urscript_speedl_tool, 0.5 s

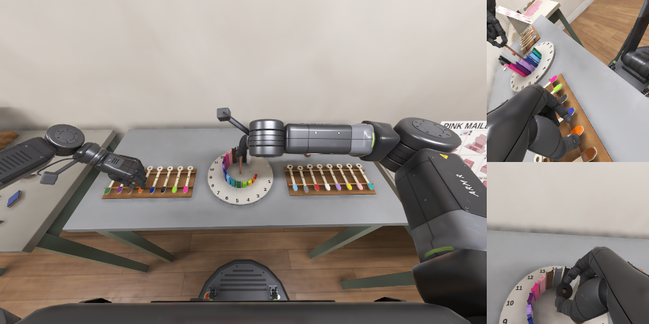R -8 393 374, -41 90 15, 37 2 93, 12, tips 15 28 124, 15 65 125, 6 44 66, -10 42 59, -22 41 53. L -369 491 293, 0 100 0, -100 0 6, 9, tips 15 -30 124, 15 -64 125, 6 -44 74, -10 -40 66, -21 -39 60. Base. Head 0 49. Camera 1389, 0 77 64, 100 0 0

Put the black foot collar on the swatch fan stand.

speedl(in_tool([-0.055, 0.002, 0.113, 0.00, 0.00, 0.00]), a=5) # right
rq_move(255) # right
set_thumb([0.000, 0.000, 0.000]) # right
set_index([0.000, 0.000, 0.000]) # right
set_middle([0.000, 0.000, 0.000]) # right
set_ring([0.000, 0.000, 0.000]) # right
set_little([0.000, 0.000, 0.000]) # right
speedl(in_tool([0.000, 0.000, 0.000, 0.00, 0.00, 0.00]), a=5) # left
rq_move(231) # left
set_thumb([0.000, 0.000, 0.000]) # left
set_index([0.000, 0.000, 0.000]) # left
set_middle([0.000, 0.000, 0.000]) # left
set_ring([0.000, 0.000, 0.000]) # left
set_little([0.000, 0.000, 0.000]) # left
set_base([0.000, 0.000, 0.000])
set_head([0.00, 0.00])
